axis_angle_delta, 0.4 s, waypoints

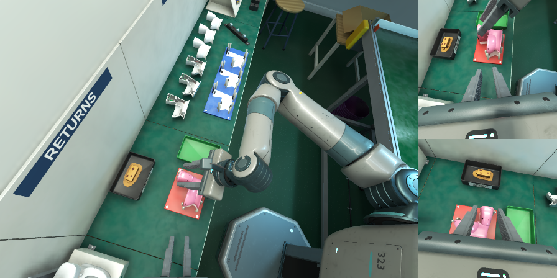R 607 -101 92, 60 6 -80, 12 -99 1, 52. L 541 78 120, 22 -57 -79, -93 -36 1, 28. Base. Camera 547 45 699, 6 -44 -90, -92 -37 13

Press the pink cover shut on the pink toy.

right position: -3.1 -0.2 0.2; rotation: 0.00 1.00 0.06 0.6
left position: 0.0 0.0 0.0; rotation: 0.96 0.07 0.26 0.1
base: -0.1 0.0 0.0
